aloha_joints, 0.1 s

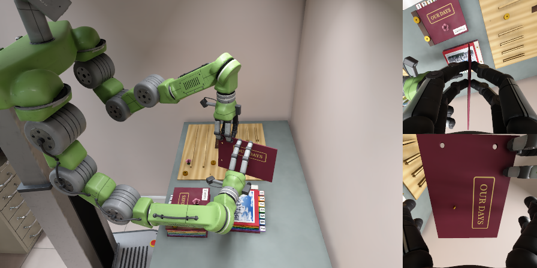R joints 18 -3 41 62 117 -96 -51, 609 -110 248, 47 88 0, 0 0 100, 126, tips 18 -93 134, 18 93 134, -18 93 134, -18 -92 134. L joints -27 35 73 10 104 165 13, 554 -47 320, 0 1 -100, 49 87 0, 0, tips 18 7 146, 18 -7 146, -18 -8 147, -18 7 146. Torso joints 686. Base. Camera 465 -847 904, 0 82 -57, 100 -5 -7
[-0.479, 0.609, 1.272, 0.183, 1.821, 2.882, 0.222, 0.00, 0.018, 0.007, 0.146, 0.018, -0.007, 0.146, -0.018, -0.008, 0.147, -0.018, 0.007, 0.146, 0.314, -0.059, 0.722, 1.077, 2.048, -1.673, -0.895, 1.00, 0.018, -0.093, 0.134, 0.018, 0.093, 0.134, -0.018, 0.093, 0.134, -0.018, -0.092, 0.134, 0.686, 0.000, 0.000, 0.000]

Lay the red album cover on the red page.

[-0.519, 0.605, 1.277, 0.185, 1.833, 2.882, 0.290, 0.00, 0.018, -0.006, 0.139, 0.018, 0.011, 0.137, -0.018, 0.012, 0.136, -0.018, -0.011, 0.137, 0.314, -0.060, 0.722, 1.077, 2.048, -1.673, -0.895, 1.00, 0.018, -0.093, 0.134, 0.018, 0.094, 0.134, -0.018, 0.093, 0.134, -0.018, -0.093, 0.134, 0.686, 0.000, 0.000, 0.000]
